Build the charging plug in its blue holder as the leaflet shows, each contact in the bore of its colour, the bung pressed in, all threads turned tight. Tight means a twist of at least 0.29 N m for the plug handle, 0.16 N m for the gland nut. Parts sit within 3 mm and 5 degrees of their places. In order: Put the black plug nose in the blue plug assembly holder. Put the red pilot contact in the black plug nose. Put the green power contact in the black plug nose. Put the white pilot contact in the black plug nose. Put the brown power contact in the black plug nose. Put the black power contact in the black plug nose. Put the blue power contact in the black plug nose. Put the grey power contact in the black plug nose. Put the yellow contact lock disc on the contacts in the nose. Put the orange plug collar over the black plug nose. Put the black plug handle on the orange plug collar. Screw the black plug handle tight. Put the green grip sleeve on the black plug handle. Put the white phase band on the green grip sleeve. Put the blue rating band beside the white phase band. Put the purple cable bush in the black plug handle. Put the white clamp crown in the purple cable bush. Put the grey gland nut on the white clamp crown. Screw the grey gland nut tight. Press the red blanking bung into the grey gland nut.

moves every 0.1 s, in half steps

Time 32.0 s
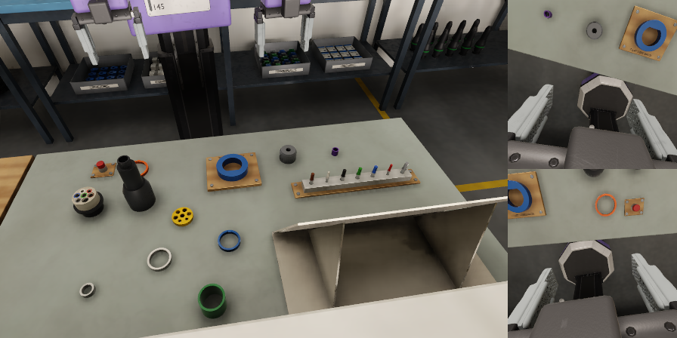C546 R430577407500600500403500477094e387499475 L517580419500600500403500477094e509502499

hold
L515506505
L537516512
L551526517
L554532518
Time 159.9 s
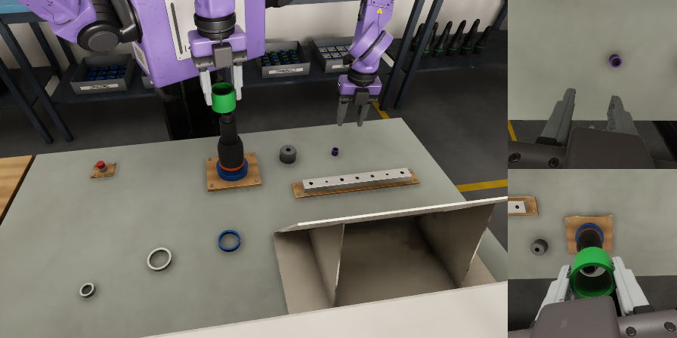C546 R485588385499600499404499471049e405511372 L565630416500600500400500506042e572515474

R504560562e534502494
R501566532
R501550508
hold
hold
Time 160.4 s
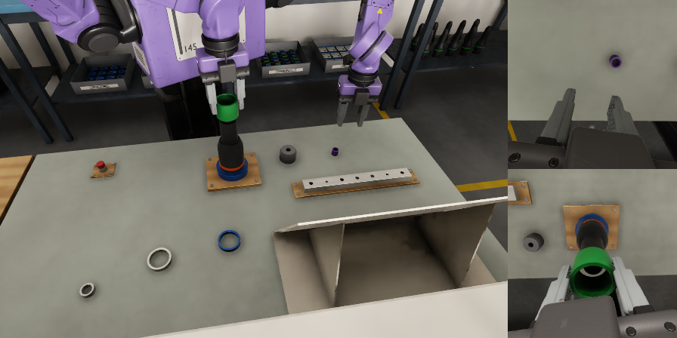C546 R486598390500600500404500471049e410512371 L566630416500600500400500506042e572515474

hold
hold
R500500500
R500502500
R499508503
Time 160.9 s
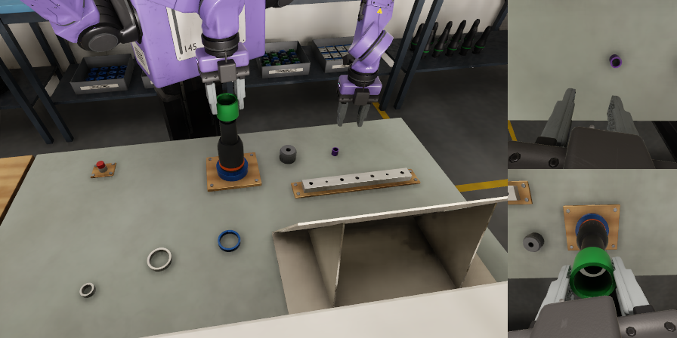C546 R486598390500600500404500471049e410512371 L565630416500600500400500506042e572515474

R499512503
R499512503
R498512501
R498512501
R498514501
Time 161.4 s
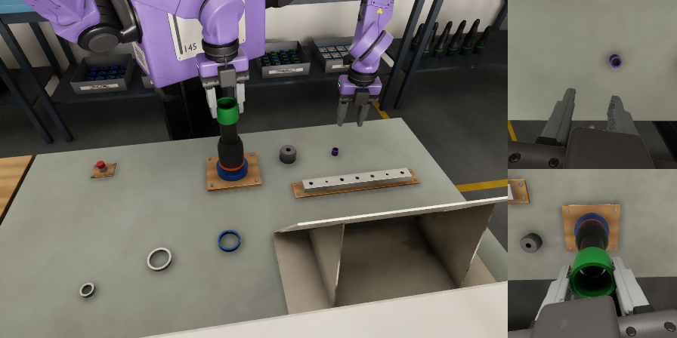C546 R485601391500600500404500471049e411513370 L565630416500600500400500506042e572515474

R500514500
R500514500
R500514500
R500512500
R500512500
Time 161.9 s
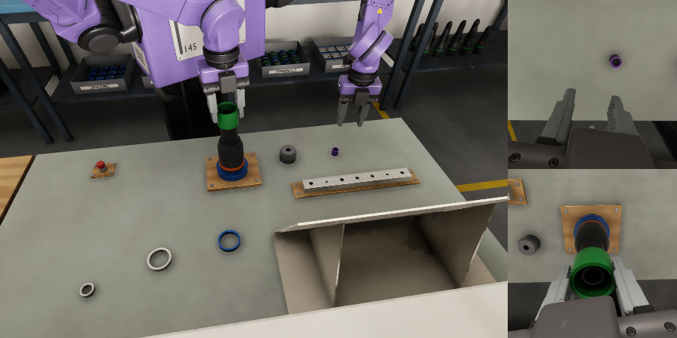C546 R485605391500600500404500471049e413513369 L566630416500600500400500506042e572515474

R500512500
R500514500e503508490
R498514501
R498514501
R498512501
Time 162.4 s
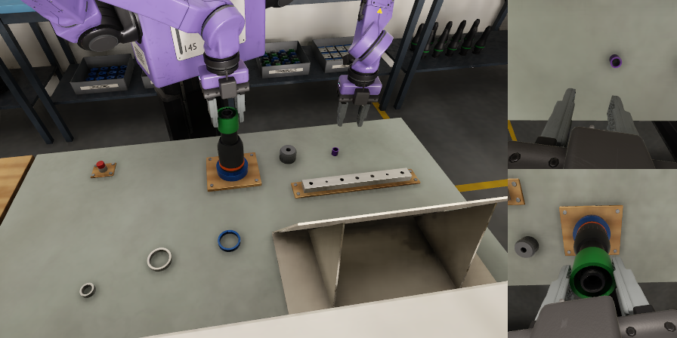C546 R485608391500600500404500471049e414514368 L565630416500600500400500506042e572515474

R500512500
R500512500
R501514502
R500514500
R500514500
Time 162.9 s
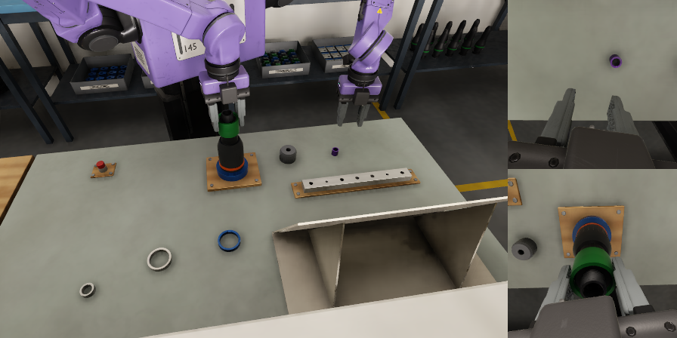C546 R485611391500600500404500471049e416515368 L565630416500600500400500506042e572515474

R500512500
R499512503
R501514502
R500514500
R500514500
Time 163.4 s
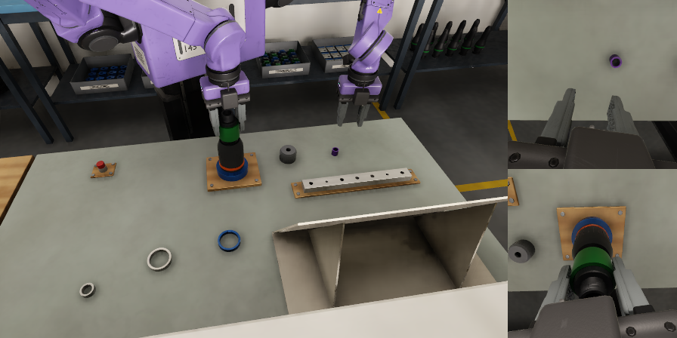C546 R485614391500600500404500471049e418516367 L566630416500600500400500506042e572515474

R500512500
R498512501
R500512500e503510492
R498508501
hold
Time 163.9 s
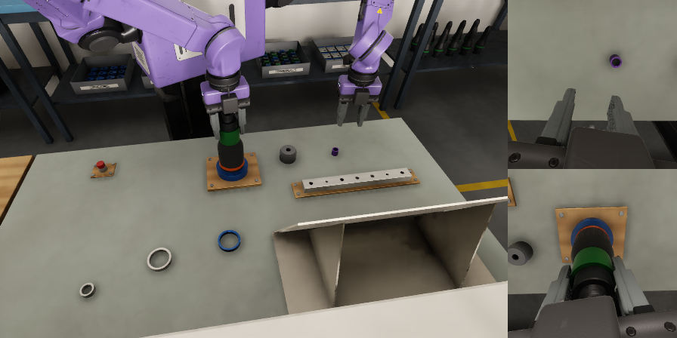C546 R485617391500600500404500471049e419517366 L566630416500600500400500506042e572515474

hold
hold
R500500500500500500525
hold
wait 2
R500494500
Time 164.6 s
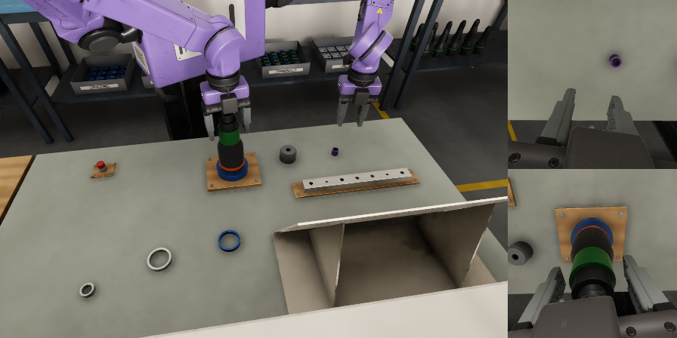C546 R485617391500600500404500471074e418517366 L565630416500600500400500506042e572515474

R500470496
R501442487
R505436456e456496502
R506448421e458512490
R503470390e461526481
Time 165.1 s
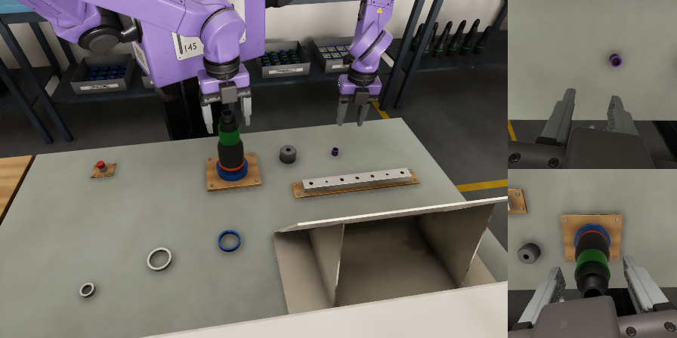C546 R486606384500600500404500471074e411517366 L565630416500600500400500506042e572515474

R496488377e464528479
R485502375e464534479 L499500498
R475510379e464536479
R460520385e459540481
R448528391e453540484
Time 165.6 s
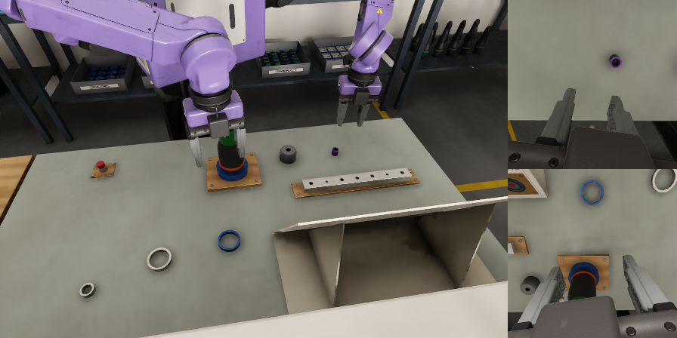C546 R482606356500600501404500471074e403524362 L565630416500600500400500506042e572515474

R436538398e446542488
R427544408e443544492
R420554419e440548495 L501500502
R415560429e440548499
R416568442e443550502
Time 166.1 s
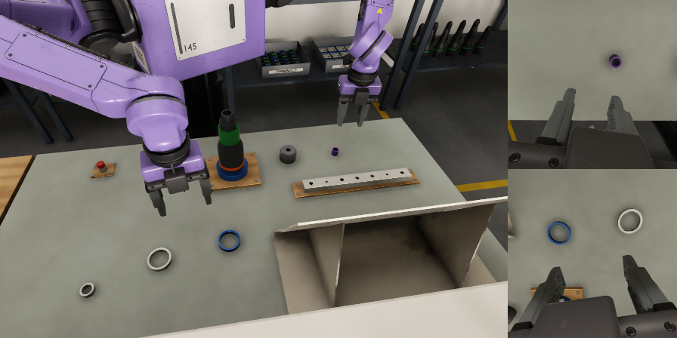C546 R468615337500600500404500471074e390535360 L565630416500600500400500506042e572515474

R417578450e448552503
R426590462
R437600470
R458598484
R477584491 L500500500
